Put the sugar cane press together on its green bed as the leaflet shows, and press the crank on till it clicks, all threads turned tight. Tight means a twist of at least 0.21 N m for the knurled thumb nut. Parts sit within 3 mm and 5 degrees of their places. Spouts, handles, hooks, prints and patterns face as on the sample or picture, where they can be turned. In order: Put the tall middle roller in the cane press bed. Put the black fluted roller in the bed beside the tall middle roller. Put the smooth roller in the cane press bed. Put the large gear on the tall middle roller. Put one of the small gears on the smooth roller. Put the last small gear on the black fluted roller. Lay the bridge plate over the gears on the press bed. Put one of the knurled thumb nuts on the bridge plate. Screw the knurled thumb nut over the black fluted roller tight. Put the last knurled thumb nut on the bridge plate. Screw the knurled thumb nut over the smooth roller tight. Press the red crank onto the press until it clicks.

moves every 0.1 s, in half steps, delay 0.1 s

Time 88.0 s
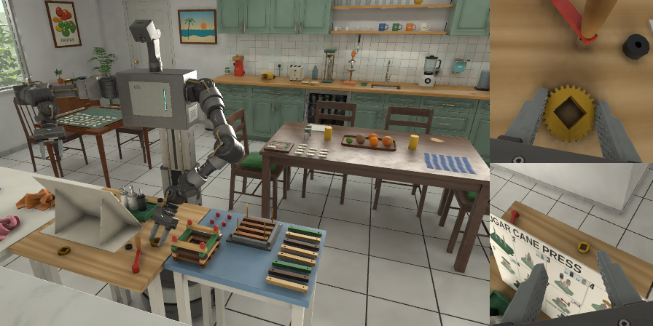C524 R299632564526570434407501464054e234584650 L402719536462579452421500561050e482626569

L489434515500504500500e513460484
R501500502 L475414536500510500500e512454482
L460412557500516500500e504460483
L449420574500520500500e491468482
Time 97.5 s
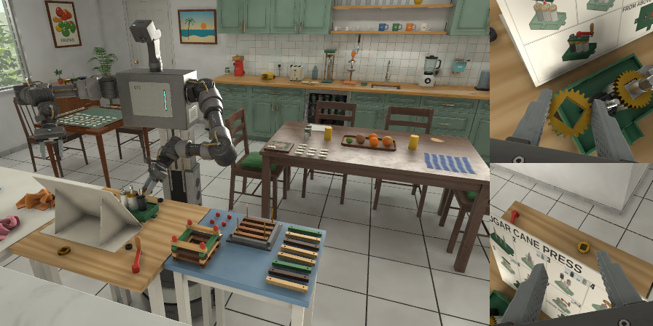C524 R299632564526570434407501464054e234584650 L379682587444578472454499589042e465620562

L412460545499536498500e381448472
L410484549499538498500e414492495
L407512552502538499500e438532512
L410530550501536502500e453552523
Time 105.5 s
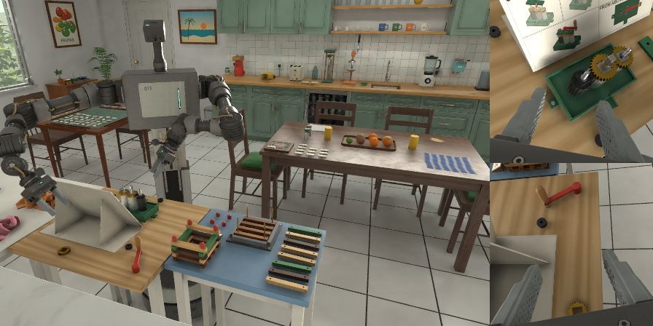C524 R325669516563577492488500401066e268596581 L391668598446579471453500589054e485608589

R458600525501486502500
R458600525500486504500
R458602523500484504500
R458598523499486503500
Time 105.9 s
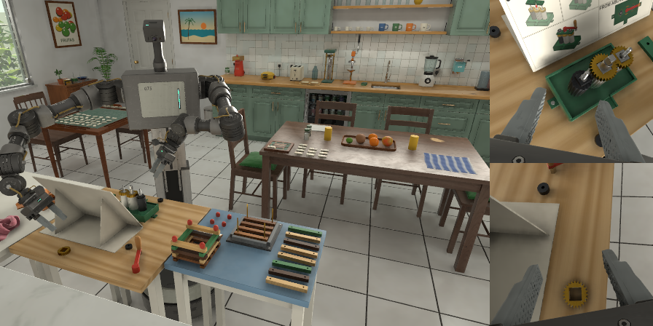C524 R316689521563578499498500400066e273604579 L391668598446579471453500589054e485608589

R465582520499488503500e533536485
R474560515499492503500e522524491
R486532508e512512493
R495512504
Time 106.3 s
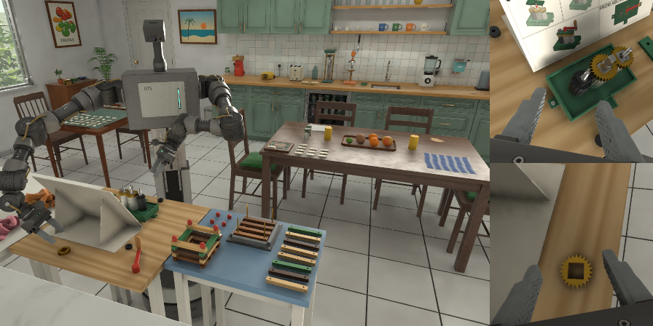C524 R310704525562579504506500400066e278610576 L391668597446579471453500589054e485608589

R500500500500500500500
hold
hold
hold
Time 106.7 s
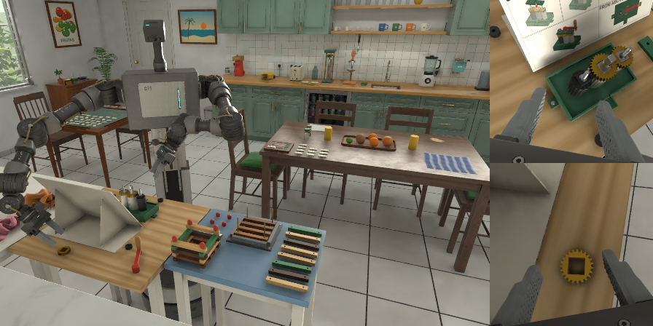C524 R309705525562579504506500400066e278610576 L391668598446579471454500589054e485608589

R513524501
R524548501500498500500
R527564502
R517564500
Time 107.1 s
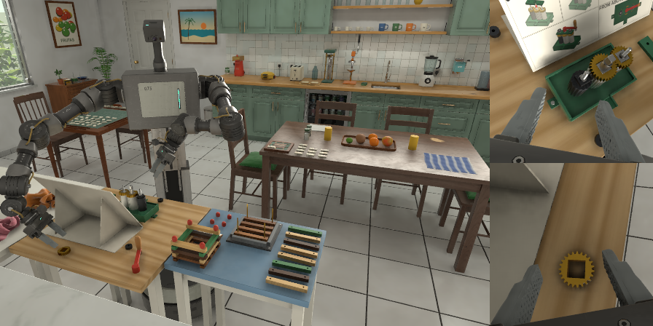C524 R312711525562578504507500400066e284615575 L391668598446579471453500589054e485608589

R509552501
R503534503
R501514502
hold
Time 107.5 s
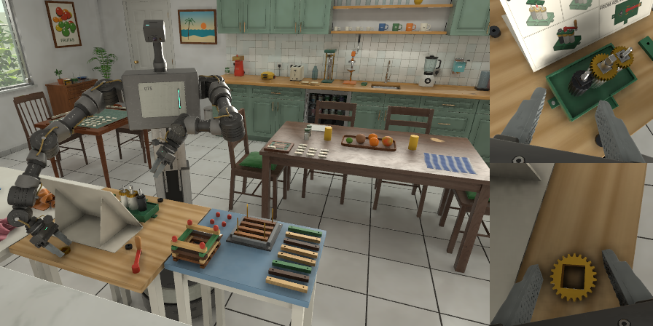C524 R314720525562579505507500400066e290622575 L391668597446579471454500589054e485608589

hold
R502500499501500502460
R500500500501500502460
R500500500500500500460
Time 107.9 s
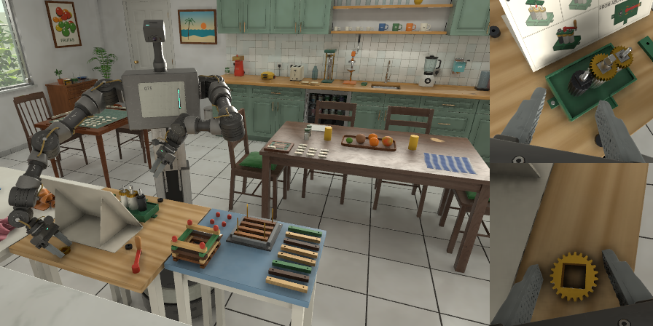C524 R314720525561579505507500400063e290622574 L391668598446579471454500589054e485608589

R500498500500500500460
R500498500500500500460
R500498500500500500490
R500500500500500500490
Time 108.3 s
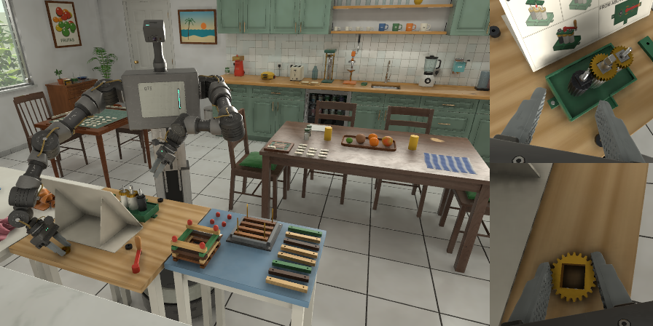C524 R314720525561579505507500400043e290622574 L391668598446579471453500589054e485608589

R500500500500500500490
hold
hold
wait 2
R500482500e477476501
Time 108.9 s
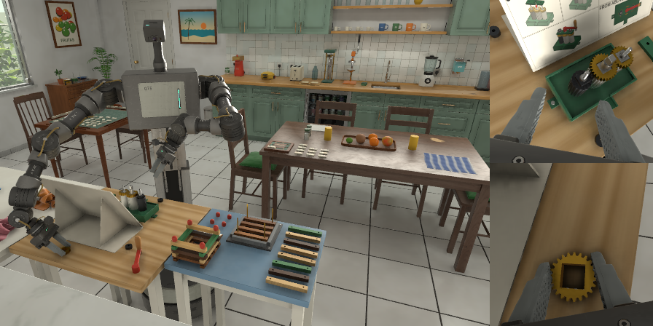C524 R314720525561579505507500400043e290622574 L391668598446579471454500589054e485608589

R504462500e460454501
R516430498
R533406498
R546392492
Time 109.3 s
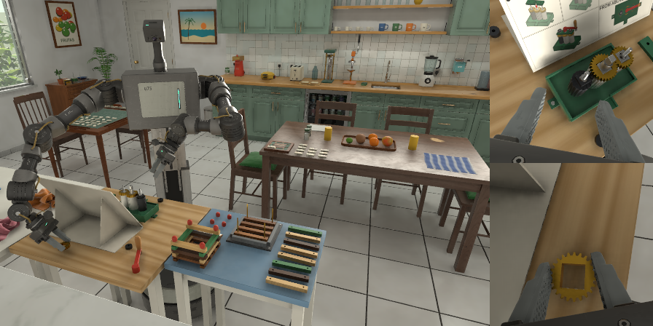C524 R317708525561579504507500400043e281610575 L390668598446579471454500589054e485608589

R555392493
R559394492
R559394492
R557396492
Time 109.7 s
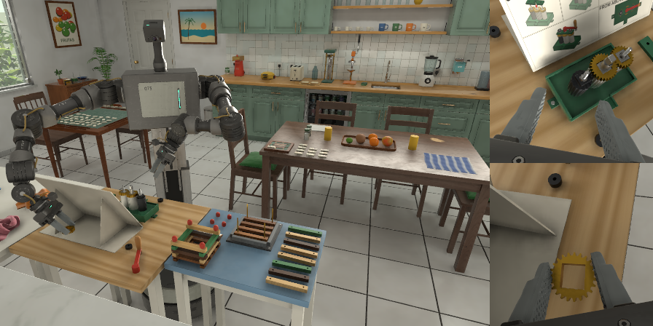C524 R328688523561579504507500400043e275597575 L391668598446579471454500589054e485608589

R557396492
R562396493
R564398494
R567400495
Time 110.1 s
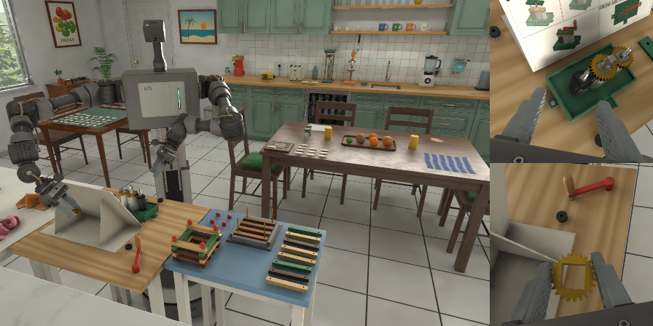C524 R340667521561579504507500400043e275587574 L391668598446579471454500589054e485608589

R568402497
R569404501500502500500
R572404504499504498500
R579410510499506498500
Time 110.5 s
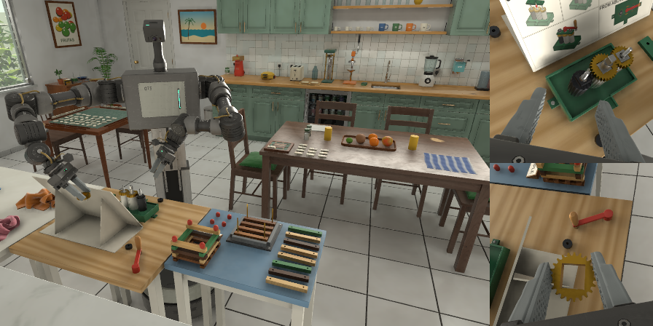C524 R353648521561579503505500400043e277579572 L391668598446579471454500589054e485608589

R584420516500506500500
R592432526500510500500
R595448538500512500500
R588476560502512499500
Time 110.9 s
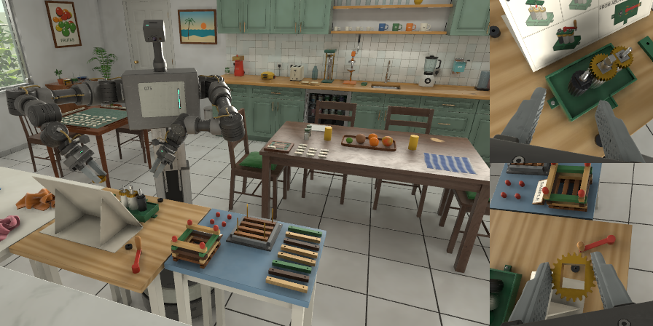C524 R371635526561579499499500400043e282574569 L391668598446579471454500589054e485608589

R574504578502512499500
R550534594499510498500
R527548597499506498500
R511562599
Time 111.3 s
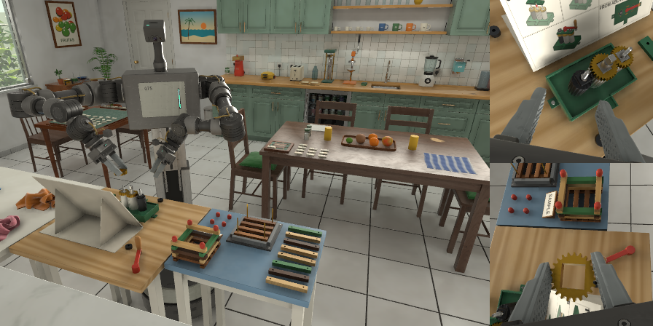C524 R382639542561579495492500400043e282579569 L391668598446579471454500589054e485608589

R501566596502502499500
R494572595e482544514
R489572592e482542516
R485574594e479546517
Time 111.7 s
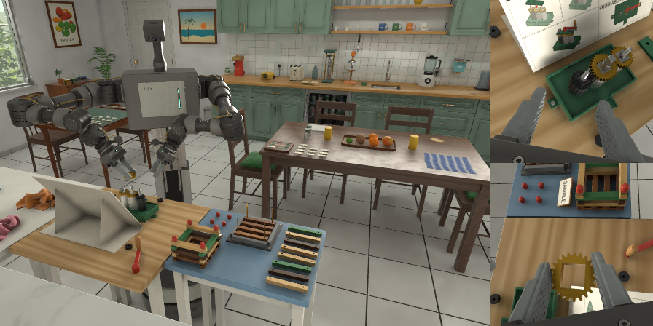C524 R382653561561579495491500400043e279587571 L391668597446579471454500589054e485608589

R483576593
R482576591
R484574590
R483576593
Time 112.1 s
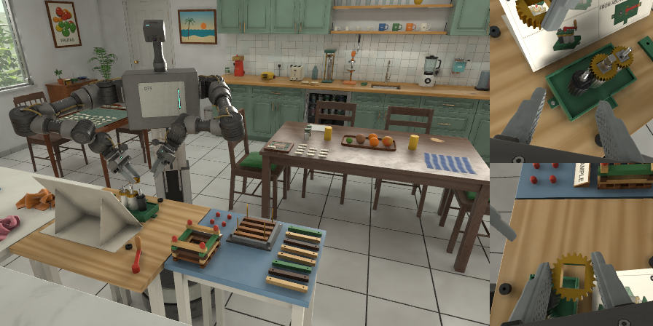C524 R379668579561579495491500400043e275599575 L391668598446579471454500589054e485608589

R484572590
R486560574
R490546556
R493526531
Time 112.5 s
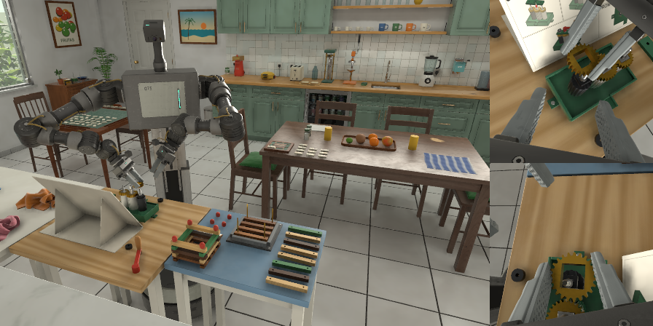C524 R376680594561579495491500400043e272612582 L391668598446579471454500589054e485608589

hold
hold
hold
hold
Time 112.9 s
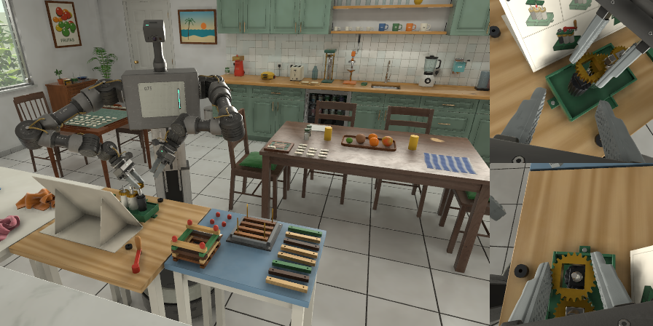C524 R375682595561579495491500400043e272614584 L391668598446579471453500589054e485608589

R503504501500502500500
R504510500
R503524501
R500536500e502520510
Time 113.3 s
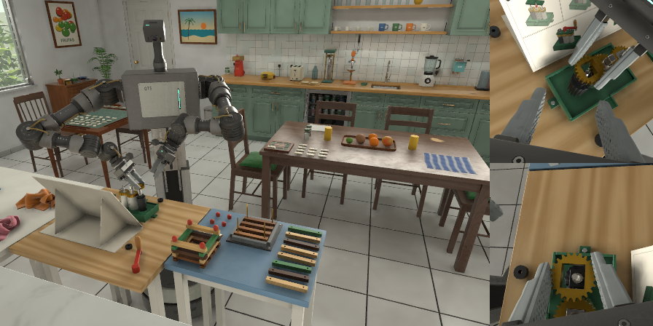C524 R376684595561579495490501400043e272616584 L391668598446579471453500589054e485608589

R500542500e501524513
R500540500e503522512
R501534502
R498528501
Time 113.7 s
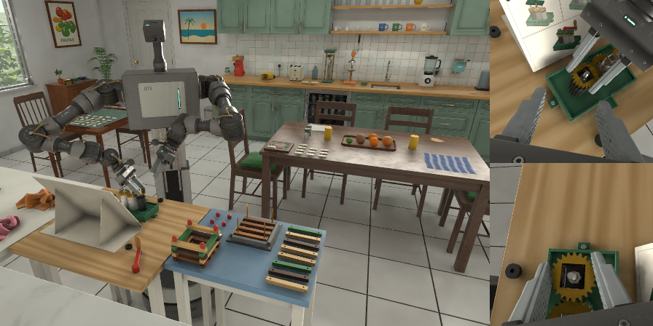C524 R376692595561579495490501400043e272620586 L391668598446579471454500589054e485608589

R501522502
R500516500
hold
R500502500
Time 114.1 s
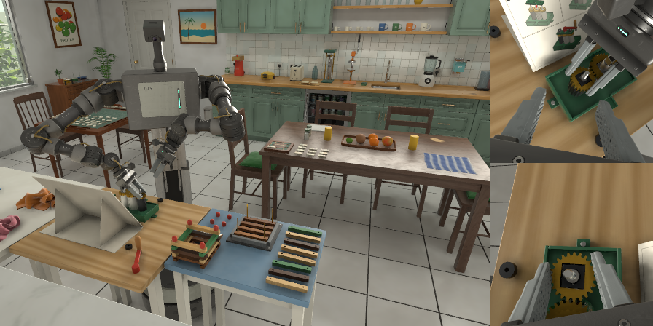C524 R376695595561579494490500400043e272622588 L391668598446579471454500589054e485608589

hold
hold
R500502500500500500512
hold
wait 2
